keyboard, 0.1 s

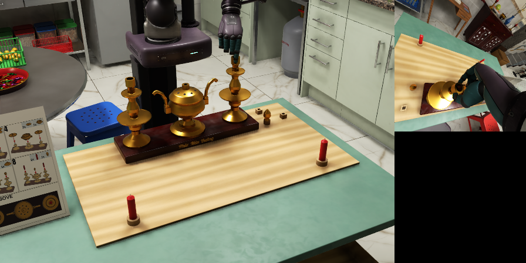R 111 547 1418, 0 100 0, -6 0 -100, 17, tips 16 24 124, 15 68 125, 6 45 69, -10 42 62, -21 40 56. Base. Camera 809, -1 50 86, 100 3 0

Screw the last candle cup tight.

> z2 thumb -6 2 0 index 6 -2 0
